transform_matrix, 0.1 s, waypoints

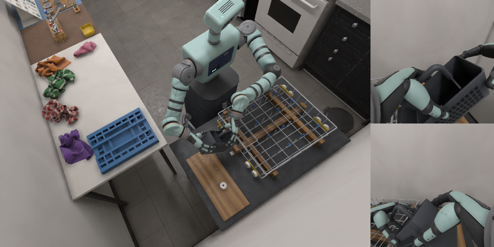R 436 -377 1167, 20 76 -62, 97 -24 1, 77, tips 11 -7 104, 19 79 106, 5 86 107. L 452 -299 1113, -14 -77 -62, -98 19 -2, 70, tips 12 2 105, 20 -81 105, 5 -81 105. Base. Camera 714 -620 2101, -41 20 -89, 60 79 -10
right matrix: 0.142 0.970 0.197 0.436 0.608 -0.242 0.756 -0.377 0.781 0.013 -0.624 1.167; gripper: 0.077; thumb: 0.011 -0.007 0.104; index: 0.019 0.079 0.106; middle: 0.005 0.086 0.107
left matrix: -0.132 -0.981 -0.143 0.452 -0.607 0.194 -0.771 -0.299 0.784 -0.016 -0.621 1.113; gripper: 0.070; thumb: 0.012 0.002 0.105; index: 0.020 -0.081 0.105; middle: 0.005 -0.081 0.105
base: 0.000 0.000 0.000

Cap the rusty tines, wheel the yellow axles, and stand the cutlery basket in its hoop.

right matrix: 0.141 0.970 0.196 0.429 0.619 -0.241 0.748 -0.404 0.773 0.016 -0.635 1.189; gripper: 0.071; thumb: 0.012 -0.005 0.104; index: 0.019 0.071 0.107
left matrix: -0.129 -0.981 -0.142 0.452 -0.606 0.191 -0.772 -0.298 0.785 -0.013 -0.620 1.114; gripper: 0.055; thumb: 0.016 -0.025 0.105; index: 0.019 -0.068 0.107; middle: 0.005 -0.069 0.104
base: 0.000 -0.001 0.001
